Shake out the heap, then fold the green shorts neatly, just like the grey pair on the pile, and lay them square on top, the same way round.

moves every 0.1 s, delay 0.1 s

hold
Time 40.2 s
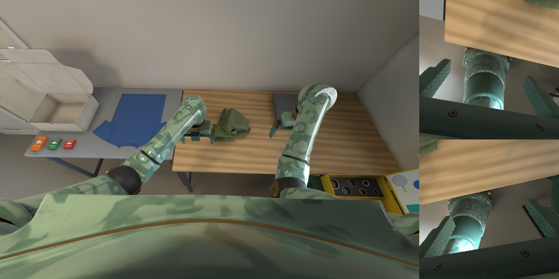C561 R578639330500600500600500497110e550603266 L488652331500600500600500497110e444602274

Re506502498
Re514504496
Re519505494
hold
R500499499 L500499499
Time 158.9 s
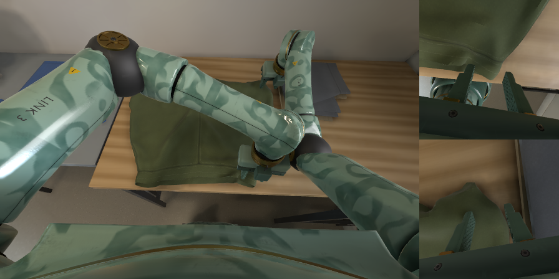C561 R561614374501594534600500496045e558584286 L531615281499599490599499484044e464540305

L500502499
R500501500500500500493 L500502499500500500492
L500502499
R499500500500500500493 L500502500500500500493
R499500500
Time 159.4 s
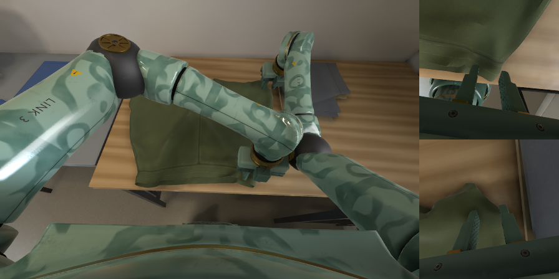C561 R561615375501594534600500496024e558584287 L531616280500599490599498484024e464541305

R500501500500500500493 L500501500500500501493
hold
R500500500500500500493 L500501499500500501493
R499501500
R499502500
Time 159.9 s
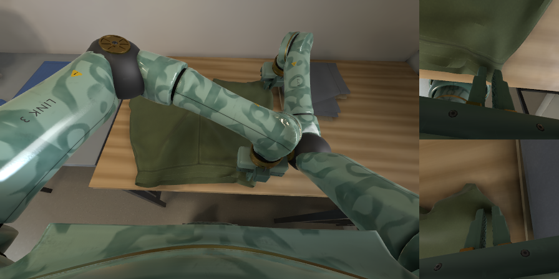C561 R561616375501594534600500496010e557584287 L531616280500599490599498485010e464541305

R500502500
R500502501 L501501500
R500502501 L501502500
R499502501
R499502500
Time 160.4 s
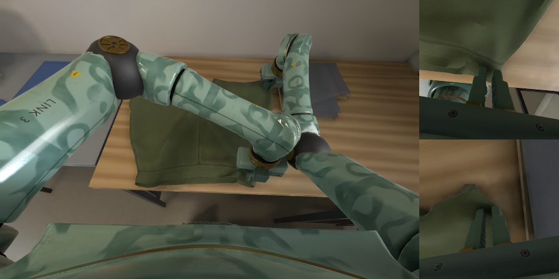C561 R561617376501594534600500496010e557584287 L531617281501599490599497485010e464541305

R499502500
R499502500
R499502500
R499501500 L501502499
R499501500
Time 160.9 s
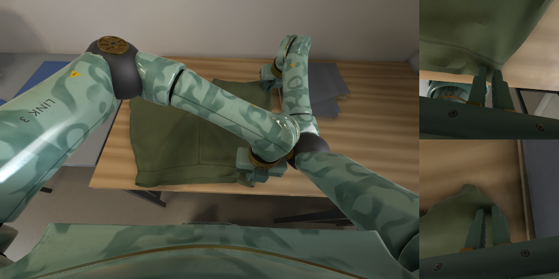C561 R561618376501594534600500496010e557584287 L531617280502599490599496485010e463541305

R499501500
R499501500
R499501500
R499501500
R499501500
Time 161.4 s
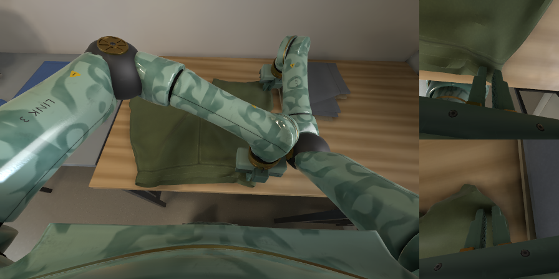C561 R561619376501594534600500496010e557584287 L531617280503599490599496485010e463542305

R499501500
R499501500
R499501500
R499501500
R499502501
hold
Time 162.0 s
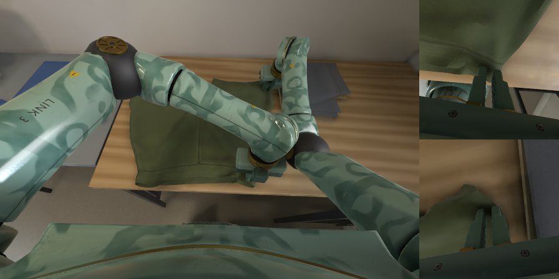C561 R561619376501594534600500496010e557584287 L531617280503599490599495485010e463542305

hold
hold
R499502500
hold
R499502500
R499503500
hold
hold
L501502500
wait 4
R499503500
hold
hold
hold
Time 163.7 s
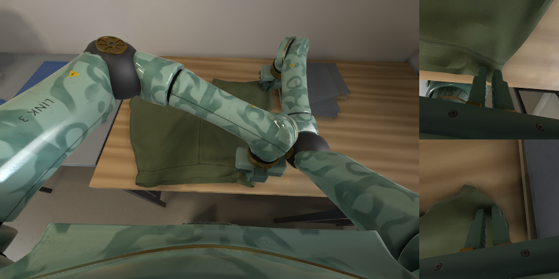C561 R561619377501594534600500496010e556583288 L531617281503599490599495485010e462542305

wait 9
R499503500500500500495 L501502499499501504490
R499503500500500500495
hold
hold
hold
hold
hold
R499504500
hold
hold
R500503500
hold
hold
hold
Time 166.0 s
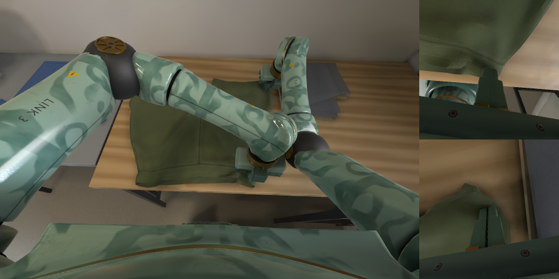C561 R561619377501594534600500496001e556583288 L531617281504599490599495485000e462542306

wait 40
R499500499 L498500500
R499497498 L495498500
R500494498 L492496500
R501492497500500500522 L491495500500501503522
R501492498 L489495500
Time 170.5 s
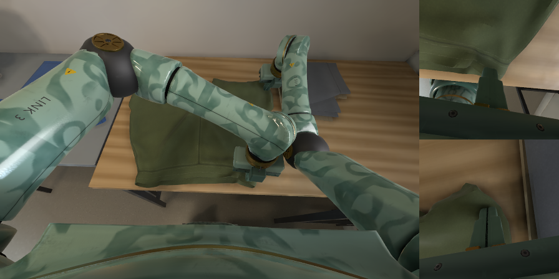C561 R561617376501594534600500496005e556583287 L528616281501599490599498485000e461540306

R500494498500500500539 L489495499500501501540
R500493499 L488495500500500501522
R500494498 L488496500
L493498500
L498499499
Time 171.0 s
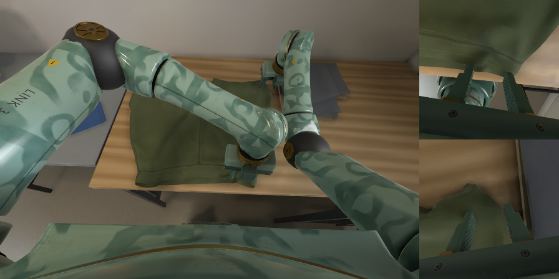C561 R561615376501594534600500496044e557583287 L523614281500599490599499484044e457538307

hold
hold
hold
R499499500e512501500
Re523500500
Re527499500
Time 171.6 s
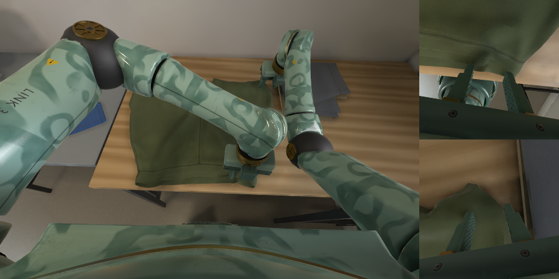C561 R561614376501594534600500496044e559583287 L523613281499599489599499484044e457537307

Re526497500
R500500499e526495501
Re520495501
hold
R500499499
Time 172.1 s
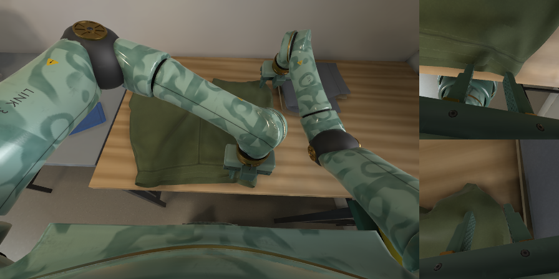C561 R561614376501594534600500496044e571582288 L523613281499599489599499484044e457537307

hold
hold
hold
R500500499 L505500501501502499500
R500501498 L511500502501504499500
R501501498e495503498 L515500502501505500500
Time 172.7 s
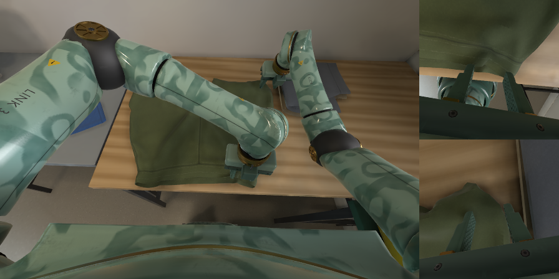C561 R561615375501594534600500496044e572582288 L524614281500600490598498483044e457538307

R502501499e493503498 L516501502502505500500
R501502499e494503498 L514502502502506499500
R501503498500500499500e495503498 L511502502502506499500
R500503499e494503498 L507503501501505499500
R500503499e493503499 L503504500501504499500
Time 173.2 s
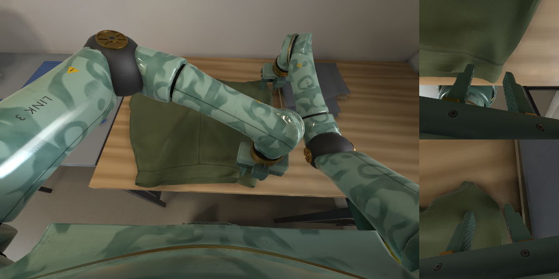C561 R561616375501594534600500496044e569584287 L531615282500600493596498472044e464540305

R500504499e493503499 L500506499
R500504500e493502499 L499508499
R499504500e493502499 L500509500
R500503500e494502499 L500507500
R500502499 L499504499
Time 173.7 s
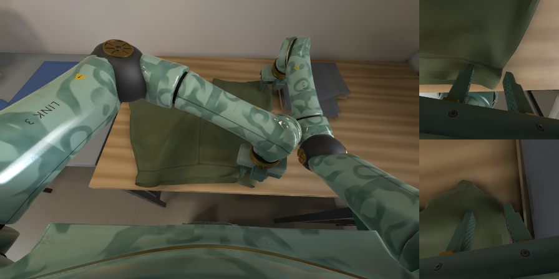C561 R561618375501594534600500496044e566585286 L532619282500600493595498470044e465542304

hold
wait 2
L500500500
L500501500
L500502500
L500503499
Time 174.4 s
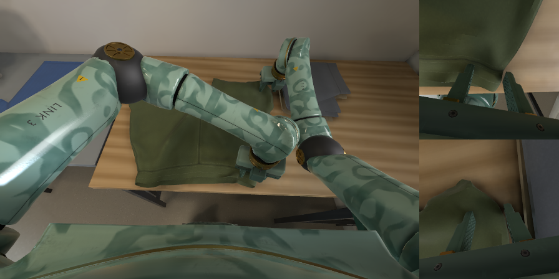C561 R561619375501594534600500496044e565585286 L531620282500600493595498470044e464543304

L500503499500500500494
hold
L500502499
L500502499500500500497
hold
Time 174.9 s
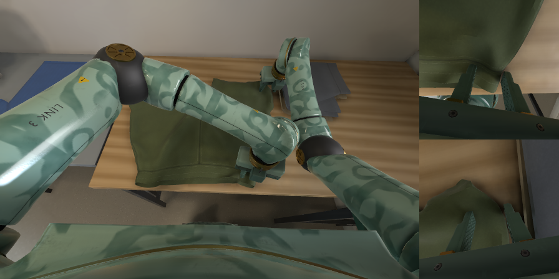C561 R561619375502594534600500496044e565585286 L531620282500600494595498470035e465544304

hold
L500502499500500500496
hold
L500502499499500499497
hold
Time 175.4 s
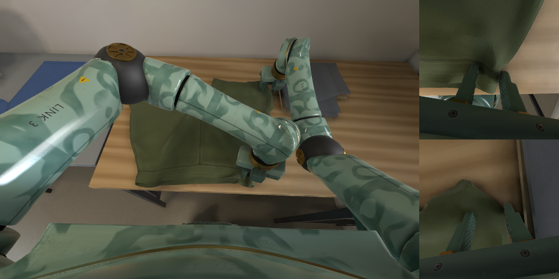C561 R561619375502594534600500496044e565585286 L531620282499600494595499470029e465543304

L501502499499500499495
L501502499500500500500
hold
hold
L500502500499500499493
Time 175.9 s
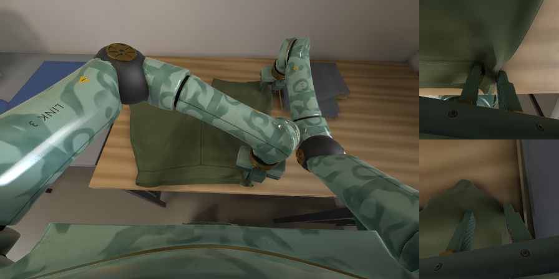C561 R561619375502594534600500496044e565585286 L531620282499600494595499470024e465543304

hold
L500502499500500499497
hold
L501502499500500500495
hold
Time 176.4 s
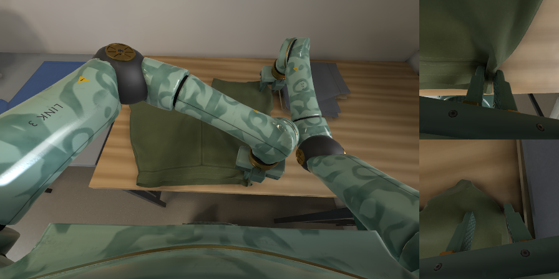C561 R561619375502594534600500496044e565585286 L531620282500600494595498470011e465544304

hold
hold
L500502500500500500494
L500502500500500500494
R500500500 L500502499
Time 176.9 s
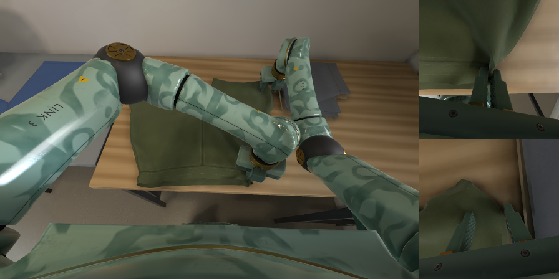C561 R561619375502594534600500496044e565585286 L531620282499600494595499470006e465543304

hold
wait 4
L498494499499498500500
L496488499498497499500
L494483498497496499500
L491479498497496500500
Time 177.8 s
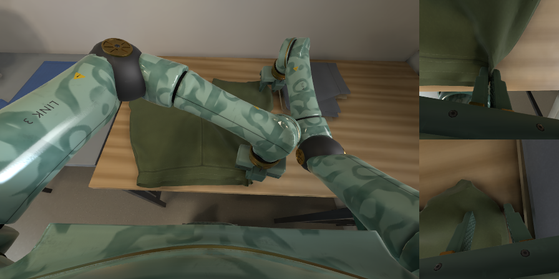C561 R561619375501594534600500496044e565585286 L530617282500600492596498473005e462540305

L488478498497496501500
L485479498497496501490
L483481498497496500500
L481484498498496500500
L481488498498497501500
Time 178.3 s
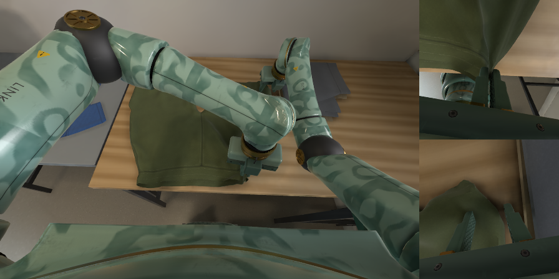C561 R561619375501594534600500496044e565585286 L524607282501599488598497479005e456534307

L484490499498498501500
L491494499499498501500
hold
hold
L500500499
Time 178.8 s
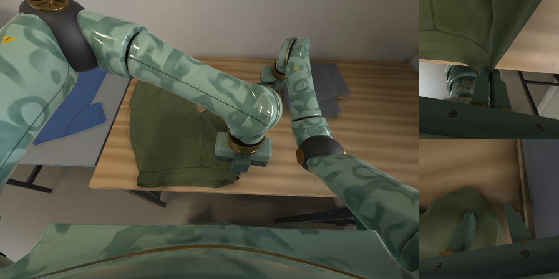C561 R561619375501594534600500496044e565585286 L518603281500599486599497483005e450530308

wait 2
R500501500
hold
R500501500
R501502500500500500494
hold
R500501500
hold
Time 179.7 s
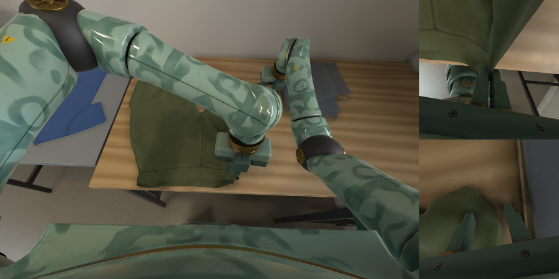C561 R561619375501594534600500497044e565585286 L517603281500599486599498483005e450530308

hold
hold
R501502501500500499493
hold
R500500500
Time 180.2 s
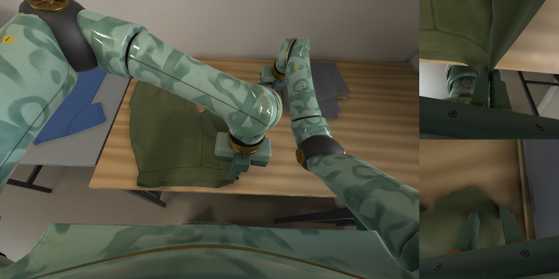C561 R561619375501594534600500497032e565585286 L517603281500599486599498483005e450530308

R500501500
R500502500501501500493
hold
R501501500500500500497
R501502500
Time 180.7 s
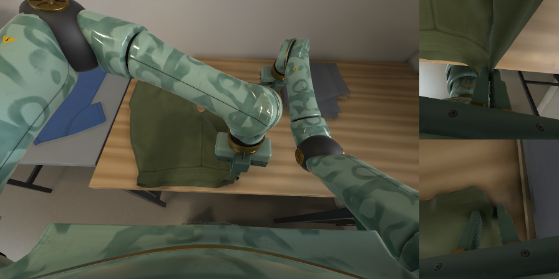C561 R561619375501594535600500496022e565585286 L517603281500599486599498483005e450530308

R501502500500500499495
hold
R501502500500500499493
hold
R501502500500500500495
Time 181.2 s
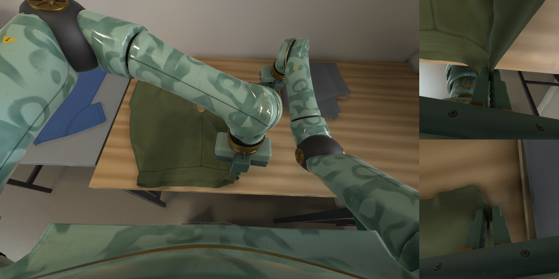C561 R561619375501594534600500497011e564585286 L518603281500599486599497483005e450530308

R501502500500500500495
hold
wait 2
R500502500500501500490
hold
R501503500
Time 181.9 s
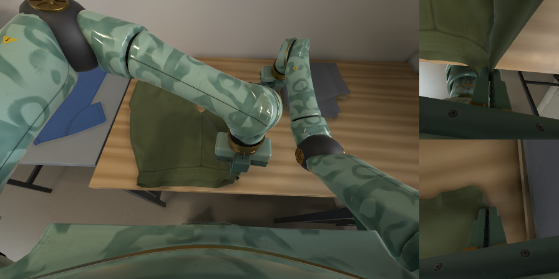C561 R561619375501594534600500496003e564585286 L518603282500599486599497483005e450530309

hold
hold
R502503500
hold
R502503500500500499500
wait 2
R499494498e496501500 L498498500
R496484497501500499500e492501500 L496496500
R492476497502499499500e488500500 L494494500499499500500
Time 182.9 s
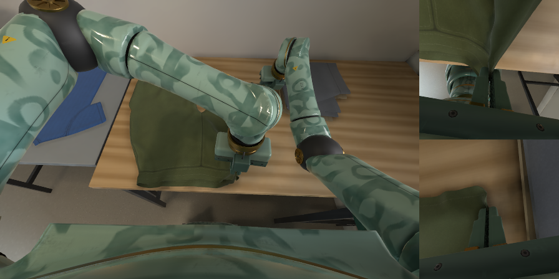C561 R561617374502594534600500496003e563585286 L517602281500599486599498483005e449529308

R490471496502498499500e484498501 L493493499
R487468495502498499500e485496503 L492492499499498501500
R485467496502499499500 L492492500498498501500
R483465496502499500500 L491492501498498501500
R481465497503498500500 L490492500499498501500
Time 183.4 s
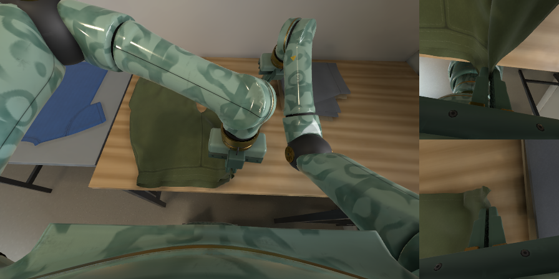C561 R555603373502593538600498499003e558584287 L513599282500599484599498485005e446527309

R479465499503497499500 L488492500499498501500
R476465501504497499500e496487510 L487491500499497501500
R472465501505497500500e494487509 L487491501498496501500
R469465501506496500500e490486508 L486491501498496501500
R467467502506496499500e486486508 L485491500498497501500
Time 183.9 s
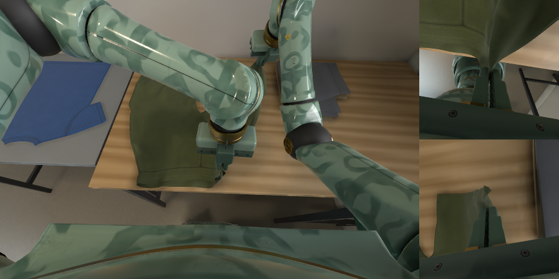C561 R543585373502590544600497503003e555578291 L507595282499598481600499490005e439523309

R466469502506496499500e483486507 L485492500499497501500
R465474502506496500500e484488505 L485493500499496501500
R466478502506495500500e485489504 L486494500499496501500
R466482501506495500500e483491502 L486495499499496501500
R466484502506494499500e481492500 L487495500500497501500
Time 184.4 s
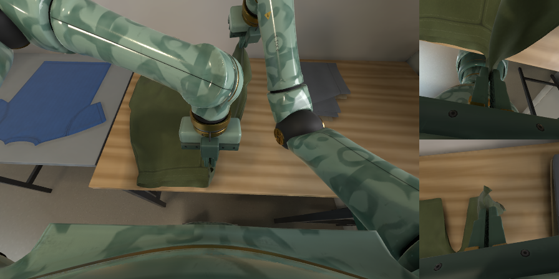C561 R524569374499584554599495511003e546570295 L499591283499598479600500497005e429520307

R467486502506495499500e480493498 L487496500500497501500
R469488501505495500500e481494498 L488497500500497501500
R472490501505495500500e484495498 L489497500500497501500
R474492501505496500500e489495499 L490497500500497501500
R477494501504497500500e494495500 L492498500
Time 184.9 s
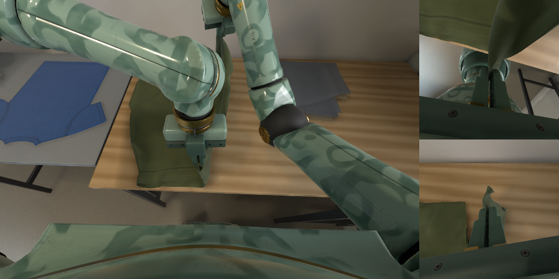C561 R508563376495579561598492519003e538567294 L493589283499598479600501502005e424518306

R480496500503497500500e495497500 L493499500500498500500
R488498500
R496499500501499500500 L499499499
hold
hold
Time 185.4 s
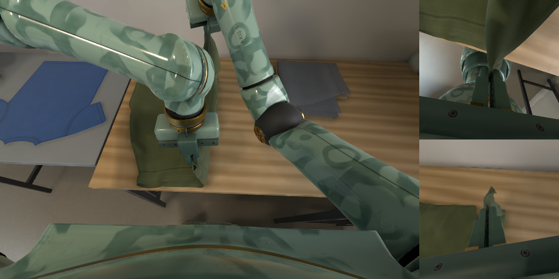C561 R500562376493576564597491522003e535565294 L490589283499598479600502505005e421518305

hold
hold
hold
R500499499
hold
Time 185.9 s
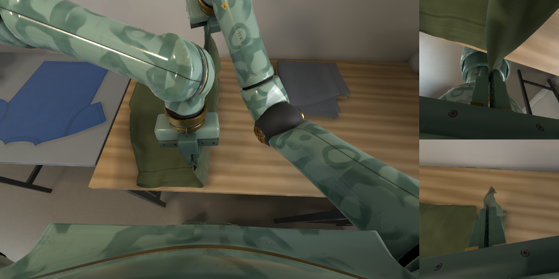C561 R500562376493576564597491522003e535566294 L490588283499598479600502504005e421518305

hold
hold
hold
hold
hold
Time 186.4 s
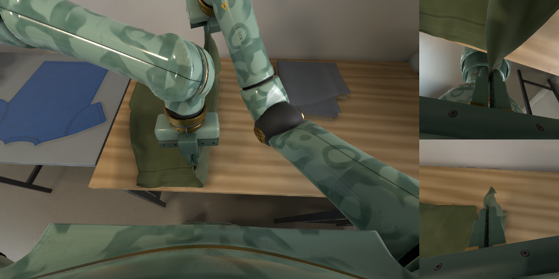C561 R500562376493576564597491522003e535566294 L490588283499598479600502504005e421518305

hold
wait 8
R495500499501498500500 L495500500500499499500
R489500499501497500500 L491501500500499498500
R485501500501496501500 L488502499501499497500
R484501500502495501500 L486503499501499497500e478509494
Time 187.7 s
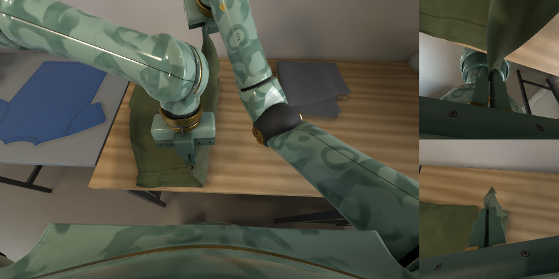C561 R497562376491576565597491524003e533566293 L488589283502598479600500505005e416519304

R482502499502495502500 L485505499501499496500
R481503499502495502500 L484506499501499496500
R481504499503494502500e494504497 L482507499501499495500
R483504500503493501500e496505497 L481508500501499495500
R483506500503493501500e496505496 L481510500501499494500
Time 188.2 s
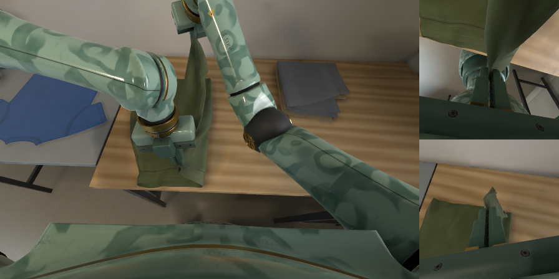C561 R488564376482573566594493534003e529567291 L479592284510598481599491507005e401526299

R483508499503493502500e497506496 L481511500501498493500
R483509499503492502500e499507496 L480514499501498492500
R484510499503492502500e500507496 L480515499502498493500
R484510499503493502500e500507496 L481516500502499493500
R485511499503494502500e500507496 L482516499502499492500
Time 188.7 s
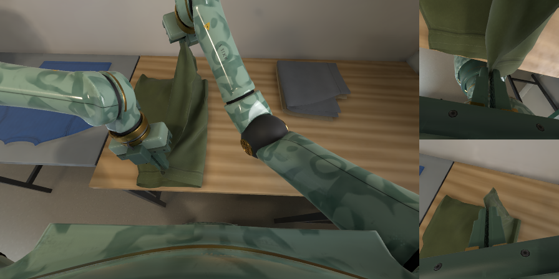C561 R479569377471569567589493546003e528570288 L469599284523596484597478509005e383535285

R485512499503494502500e500506496 L483516499502499492500
R486511499502494502500e500505496 L485516500502499493500
R487511498502494502500e499505496 L486516500502499493500
R488511499502495502500e499505497 L488515500502499493500
R489510499502495501500e500504498 L489513499502499494500
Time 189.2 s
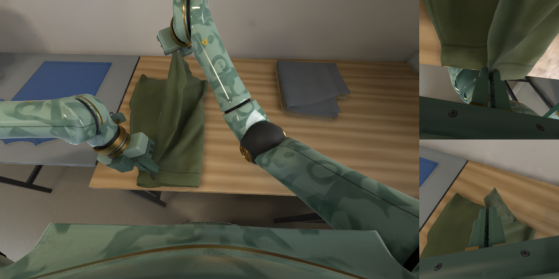C561 R471576376462565566584494554003e528573286 L460608284537592487593464509005e372542269

R492508498501496501500e500503498 L491511499501499496500
R496504499e500502499 L495506500
L499502500500500499500
hold
L500499499
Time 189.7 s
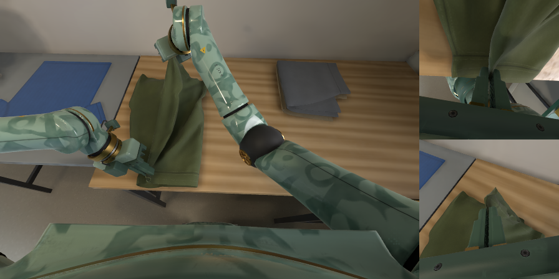C561 R468578376459564565581494558003e528574286 L457612284542590489591459509005e369543265

R500499499
hold
hold
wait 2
R502499499 L502499499
R505499499 L504499499 B501501502
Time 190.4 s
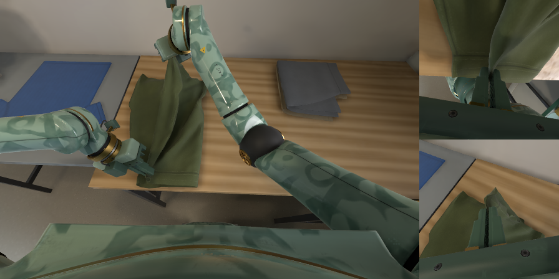C561 R468578376459564565581494558003e528574286 L457612284542590489591459510005e369543265

R510499499500501500500 L507499500500501499500 B502503505
R515499499500502500500 L509500500500502499500 B503506508
R520500498500502500500 L512500499500502500500 B503508511
R525500497500503500500e516512499 L516500498500503500500 B504509513
R529499497500503500500e519512499 L520499498500503500500 B505510515
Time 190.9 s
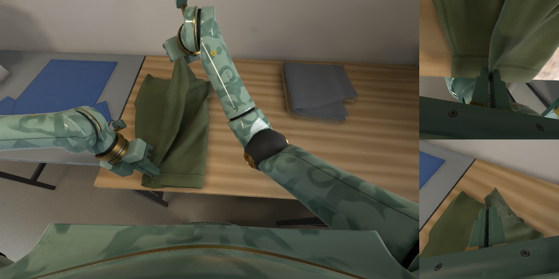C561 R477578375461564567583494555003e533578285 L463612284541590487591459506005e373544271

R533500497500503500500e520513498 L521499498500504499500 B506511517
R535500496500504500500e521513497 L522499498500504499500 B506513519
R537500494500504500500e523513496 L524500496500504500500 B506514521
R538500493500504499500e524512496 L525500496501504500500 B507514521
R540500492500505500500e524512496 L526499496501504499500 B507514521
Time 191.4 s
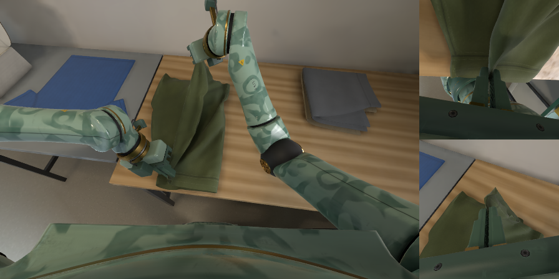C561 R494578373465563569587494550003e543584283 L474613282540590485591459500005e382547281

R540500493500505500500e524512495 L526499496500504499500 B507514521
R540500492500504500500e524510495 L525499494500505500500 B507515521
R538499491500504500500e524509494 L524499494500505500500 B507514521
R536500491500504500500e523508494 L523499495500504499500 B506513520
R534500491500504500500e521507494 L522499494500504499500 B506512519
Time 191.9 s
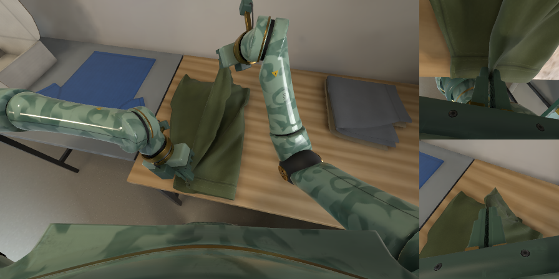C561 R515578368471563572591494542003e556590280 L487612280539590481591459493005e395550293

R530499491499503500500e519505494 L519500494500503500500 B505512517
R526499492500503500500e516504495 L517500495500503500500 B505510514
R522500493500503500500e514504495 L514499495 B504508512
R518500494 L512499496500502500500 B503507510
R513499496500501500500 L508499498 B502505507
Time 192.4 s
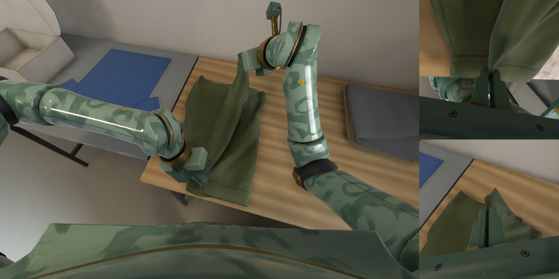C561 R530578364475564573593494537003e565594276 L497612277538590479591459488005e405551299

R507499497 L504499498500501499500 B502503504
L502500499
L501500499
R500499499
hold
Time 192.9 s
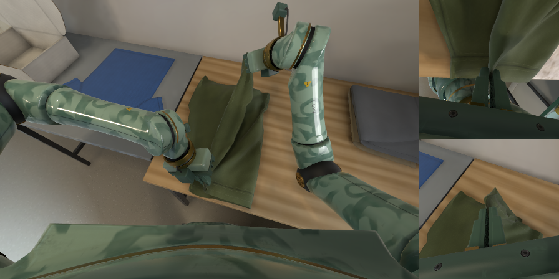C561 R532578363476564573593494536003e566594276 L498612277538590479590459487005e406552299

hold
hold
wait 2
R494503502499501500500e488501500
R487508504497502500500e476501500 L499501500
R483511505496502500500e470501499
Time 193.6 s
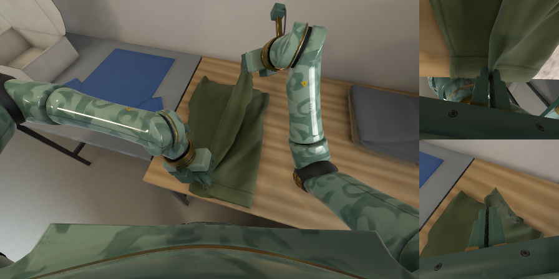C561 R530579364476564573593495535003e564594276 L498612277538590479590459487005e406552299

R481513506495502501500e467499499 L499501499500499499500
R479515507495503501500e462498498 L499501499
R477517507494504501500e465496498 L499502500
R476519507494504501500e474494500 L499502500
R476520507494503501500 L499501499500500499500
